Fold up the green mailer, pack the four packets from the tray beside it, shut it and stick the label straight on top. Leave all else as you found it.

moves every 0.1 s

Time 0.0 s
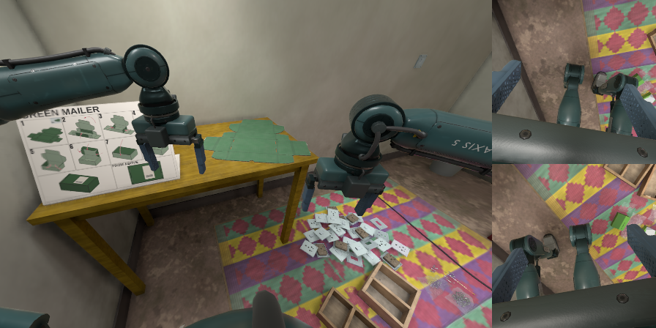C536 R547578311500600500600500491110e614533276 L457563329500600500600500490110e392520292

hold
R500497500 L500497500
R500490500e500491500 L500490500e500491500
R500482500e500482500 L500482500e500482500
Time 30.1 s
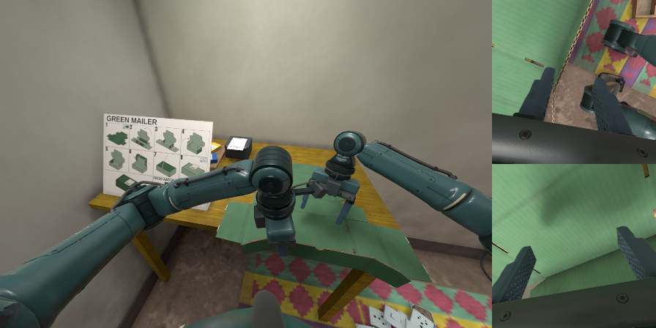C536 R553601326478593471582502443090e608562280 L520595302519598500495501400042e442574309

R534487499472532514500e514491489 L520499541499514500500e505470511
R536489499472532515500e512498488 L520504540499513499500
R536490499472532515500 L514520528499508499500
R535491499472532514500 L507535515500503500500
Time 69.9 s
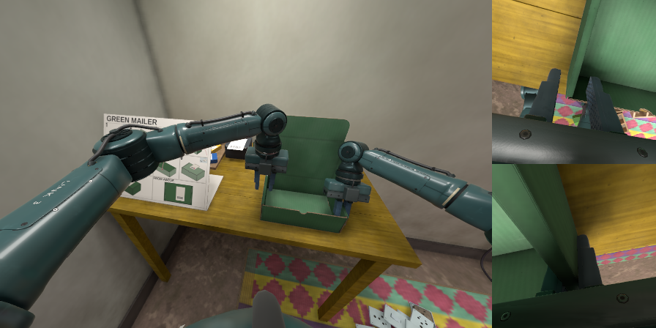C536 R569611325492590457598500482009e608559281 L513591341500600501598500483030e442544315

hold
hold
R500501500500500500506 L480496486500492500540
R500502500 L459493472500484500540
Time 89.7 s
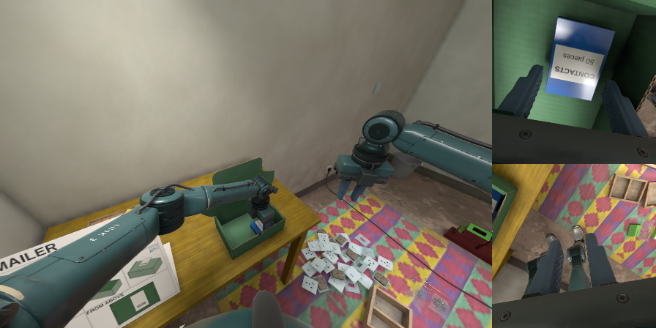C536 R570590332500600500598500482026e617548273 L513650351504600503552500415066e453575308

L492445496e473472514
L479445489e459473511
L467452481
L458460477
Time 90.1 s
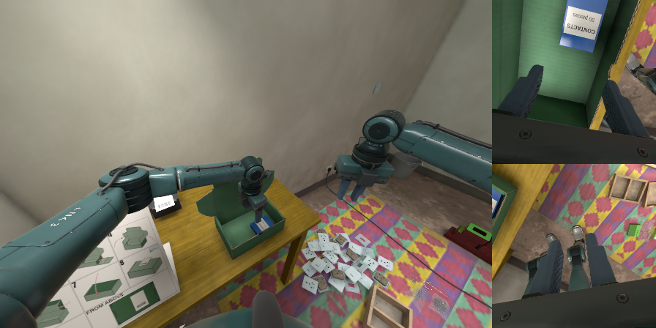C536 R570590332500600500598500482026e617548273 L503627345505600504552501415066e435563312

L453466474
L451468473
L451468473
L450468473e449481480
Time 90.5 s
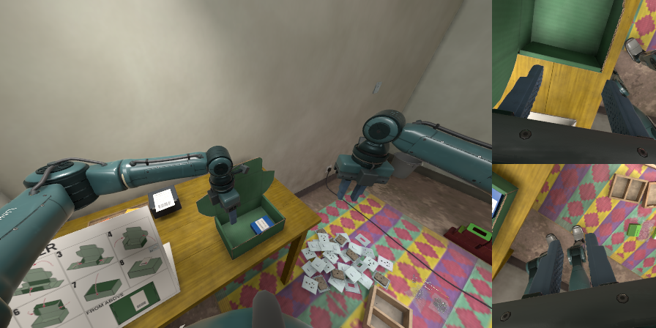C536 R570590332500600500598500482026e617548273 L481613334505600504552501415066e411557307

L450469477e451481476
L448472491e455484473
L446476508499498500500e464487474
L448483525497488500500e475490480
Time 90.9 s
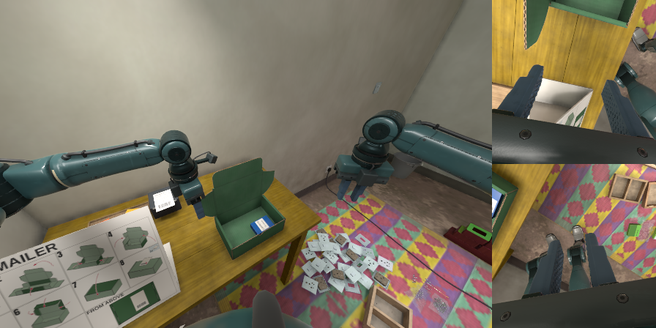C536 R570590332500600500598500482026e617549273 L459601333505600503555500417066e391550296

L450490535496477501500
L449500536495472501500
L446508532496471501500
L445516527496471501500
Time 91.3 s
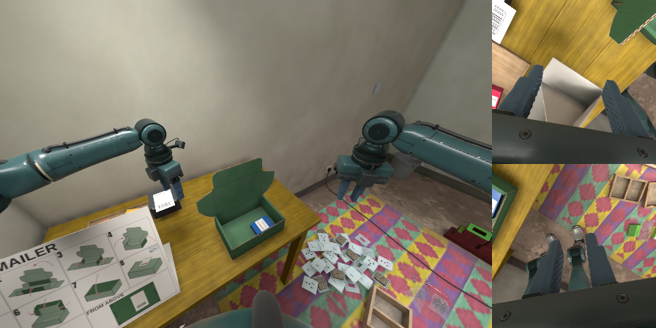C536 R570591332500600500598500482026e617549273 L435602348504600498584496447066e386549291

L444520523496472501500
L443522514496472502500e492502491
L442522504496471502500
L443520490497471501500
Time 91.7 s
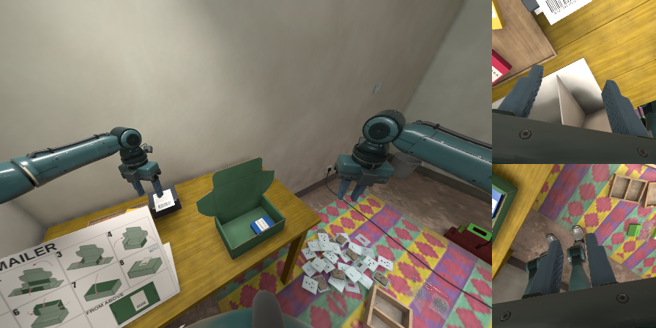C536 R570590331500600500598500482026e617548273 L410612352504600492599495488066e382550287

L444520478496472501500
L446519473496472501500
L447518472496472501500
L446518472496472501500
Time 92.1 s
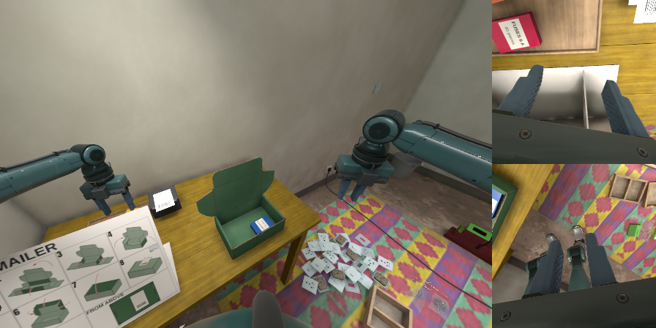C536 R570590332500600500598500482026e617548273 L386620341507599489595497531066e374551275

L447520472496472501500
L451527474496474501500
L459536478497478501500
L474548486498487501500e503511504
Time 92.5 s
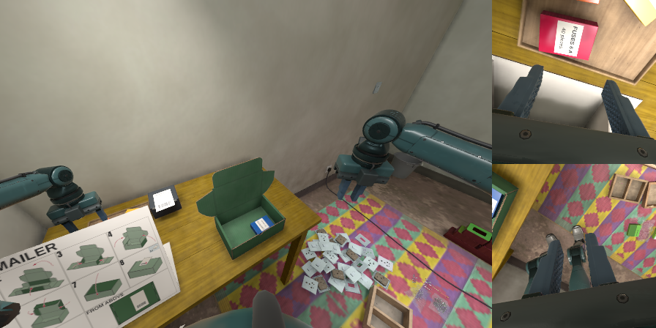C536 R570590332500600500598500482026e617548273 L366634330511599487577500563066e371553267

L489553494e509515514
L497535499e508512511
L500512500e503504503
Le500500500
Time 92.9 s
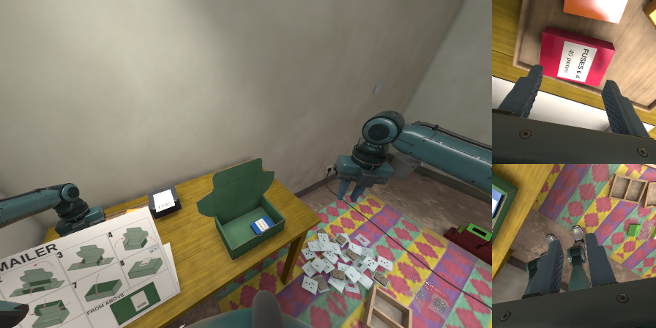C536 R570591332500600500598500482026e617548273 L365647329511598486577501564066e373558271

hold
L500501500500500500530
L498509501
L498517501500501500500
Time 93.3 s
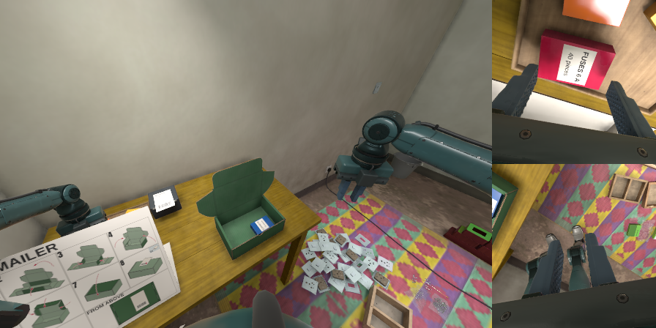C535 R570591332500600500598500482026e617549273 L364649329511598486577501564080e374559272

L500520500
L501520498
L501514498
L501508499
